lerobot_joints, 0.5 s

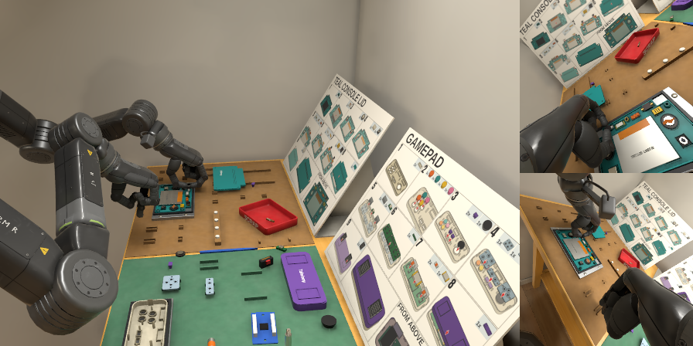R joints 40 15 -64 125 13 -105 59, 356 12 65, 0 0 -100, 98 22 0, 0, tips 21 44 80, 17 47 124, 6 43 74, -10 40 66, -22 38 60. L joints 29 33 -33 105 28 -75 26, 502 195 10, 0 0 -100, -98 19 0, 0, tips 17 -35 106, 19 -56 108, 6 -45 63, -10 -43 56, -22 -42 51. Torso joints 333. Base. Camera 279 -889 538, 33 85 -41, 93 -36 -1
{"right_j1.pos": 40.1, "right_j2.pos": 15.3, "right_j3.pos": -63.8, "right_j4.pos": 124.9, "right_j5.pos": 13.0, "right_j6.pos": -105.0, "right_j7.pos": 59.1, "right_grip.pos": 0, "right_thumb_x.pos": 21.3, "right_thumb_y.pos": 44.0, "right_thumb_z.pos": 80.3, "right_index_x.pos": 17.4, "right_index_y.pos": 46.7, "right_index_z.pos": 124.2, "right_middle_x.pos": 6.4, "right_middle_y.pos": 43.3, "right_middle_z.pos": 74.2, "right_ring_x.pos": -9.9, "right_ring_y.pos": 40.2, "right_ring_z.pos": 66.1, "right_little_x.pos": -22.1, "right_little_y.pos": 38.4, "right_little_z.pos": 59.7, "left_j1.pos": 29.2, "left_j2.pos": 33.4, "left_j3.pos": -32.6, "left_j4.pos": 104.6, "left_j5.pos": 28.4, "left_j6.pos": -75.1, "left_j7.pos": 25.5, "left_grip.pos": 0, "left_thumb_x.pos": 16.7, "left_thumb_y.pos": -35.3, "left_thumb_z.pos": 106.4, "left_index_x.pos": 18.5, "left_index_y.pos": -56.0, "left_index_z.pos": 107.9, "left_middle_x.pos": 6.5, "left_middle_y.pos": -45.2, "left_middle_z.pos": 62.8, "left_ring_x.pos": -10.1, "left_ring_y.pos": -43.2, "left_ring_z.pos": 55.8, "left_little_x.pos": -22.2, "left_little_y.pos": -42.3, "left_little_z.pos": 50.7, "t1.pos": 332.8, "forward.pos": 0.0, "left.pos": 0.0, "turn_left.pos": 0.0}

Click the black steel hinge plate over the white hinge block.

{"right_j1.pos": 40.1, "right_j2.pos": 15.3, "right_j3.pos": -63.8, "right_j4.pos": 124.9, "right_j5.pos": 13.0, "right_j6.pos": -105.1, "right_j7.pos": 59.1, "right_grip.pos": 0, "right_thumb_x.pos": 22.2, "right_thumb_y.pos": 44.5, "right_thumb_z.pos": 80.2, "right_index_x.pos": 17.7, "right_index_y.pos": 46.6, "right_index_z.pos": 124.0, "right_middle_x.pos": 6.6, "right_middle_y.pos": 43.4, "right_middle_z.pos": 74.3, "right_ring_x.pos": -9.9, "right_ring_y.pos": 40.2, "right_ring_z.pos": 66.4, "right_little_x.pos": -22.2, "right_little_y.pos": 38.3, "right_little_z.pos": 59.6, "left_j1.pos": 29.1, "left_j2.pos": 33.5, "left_j3.pos": -32.5, "left_j4.pos": 104.7, "left_j5.pos": 28.5, "left_j6.pos": -75.1, "left_j7.pos": 25.5, "left_grip.pos": 3, "left_thumb_x.pos": 16.3, "left_thumb_y.pos": -33.3, "left_thumb_z.pos": 106.4, "left_index_x.pos": 18.2, "left_index_y.pos": -58.0, "left_index_z.pos": 107.9, "left_middle_x.pos": 6.5, "left_middle_y.pos": -45.3, "left_middle_z.pos": 62.9, "left_ring_x.pos": -10.4, "left_ring_y.pos": -42.6, "left_ring_z.pos": 56.0, "left_little_x.pos": -22.2, "left_little_y.pos": -43.2, "left_little_z.pos": 50.8, "t1.pos": 332.8, "forward.pos": 0.0, "left.pos": 0.0, "turn_left.pos": 0.0}
